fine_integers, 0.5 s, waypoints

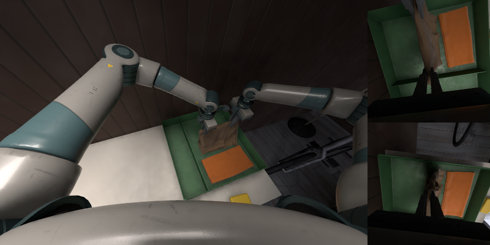R 559 -291 192, 0 7 -100, -96 -30 -2, 10. L 503 -126 192, 4 -6 -100, -96 -29 -2, 11. Base. Head 0 54. Camera 130 -3 813, 58 0 -82, 0 -100 0
55928,-29148,19210,-24828,18291,701,1018,50315,-12639,19243,24986,-18593,1092,1057,0,0,0,-14,9505

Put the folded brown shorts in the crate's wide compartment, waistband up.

67645,-24790,7629,-25620,18936,1915,667,62022,-8308,7723,24231,-17916,-206,615,-2,-3,-4,-11,9504
